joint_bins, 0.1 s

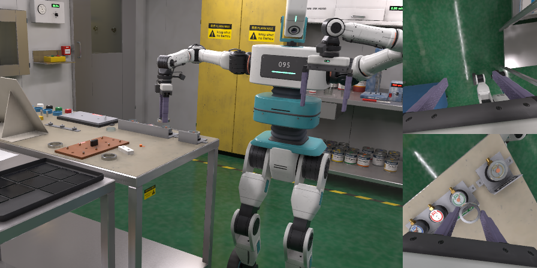R joints 83 116 -88 121 -90 84 -129, 238 -522 92, 2 0 -100, 72 69 1, 59. L joints 125 51 -101 113 -63 97 -119, 382 219 272, 0 0 -100, 0 -100 0, 128. Torso joints 359. Base. Camera 1797 489 512, -86 -45 -25, -47 88 5

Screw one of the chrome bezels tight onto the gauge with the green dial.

127 136 122 130 125 123 122 98 128 128 128 128 128 128 128 255 128 128 128 128
